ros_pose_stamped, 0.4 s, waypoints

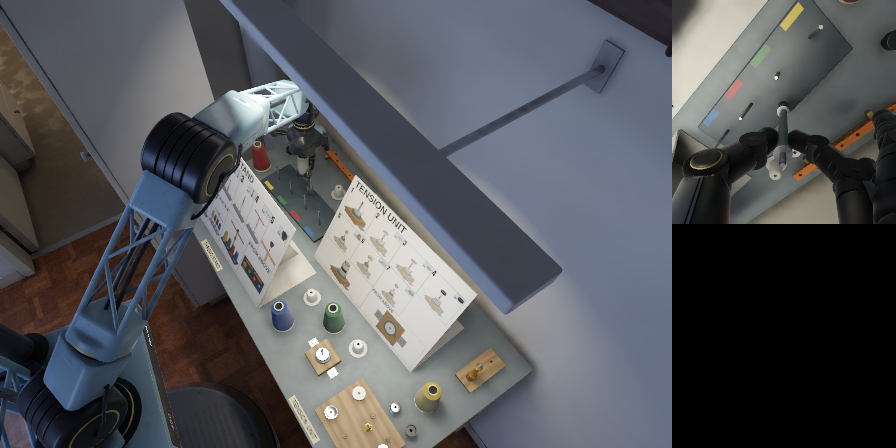R 717 461 958, 0 0 -100, 63 78 0, 6, tips 0 -17 176, 30 101 174, 0 13 177, -30 99 174. Base. Camera 419 -375 1982, 23 51 -83, 90 -44 -2
pose: {position: {x: 0.7165, y: 0.4605, z: 0.9577}, orientation: {x: 0.335, y: 0.942, z: -0.001, w: 0.002}}
gripper: {position: 0.0065}
thumb: {thumb_x: 0.0000, thumb_y: -0.0170, thumb_z: 0.1757}
index: {index_x: 0.0303, index_y: 0.1007, index_z: 0.1744}
middle: {middle_x: 0.0000, middle_y: 0.0128, middle_z: 0.1771}
ring: {ring_x: -0.0303, ring_y: 0.0986, ring_z: 0.1744}
base: {forward: 0.0000, left: 0.0000, turn_left: 0.000}

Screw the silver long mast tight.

pose: {position: {x: 0.7156, y: 0.4631, z: 0.9593}, orientation: {x: 0.658, y: 0.753, z: 0.001, w: -0.001}}
gripper: {position: 0.0000}
thumb: {thumb_x: 0.0000, thumb_y: -0.0090, thumb_z: 0.1727}
index: {index_x: 0.0303, index_y: 0.0955, index_z: 0.1762}
middle: {middle_x: 0.0000, middle_y: 0.0048, middle_z: 0.1741}
ring: {ring_x: -0.0303, ring_y: 0.0952, ring_z: 0.1759}
